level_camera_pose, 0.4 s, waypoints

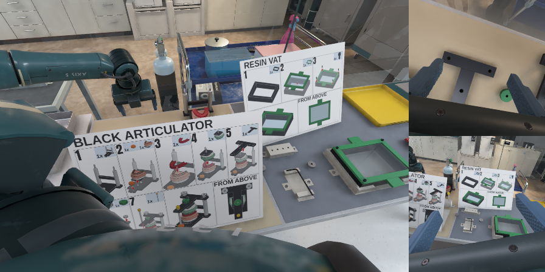R 376 145 -15, -24 18 95, 89 -35 29, 110. L -226 443 533, -10 95 31, 96 0 29, 96. Base. Head 33 47. Camera 1409, 0 74 68, 100 0 0
R594536246476518595589465529110 L444611383490595531596500529096 B500500500 E500500

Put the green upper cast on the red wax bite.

L416612353498590544600501504096 E499500
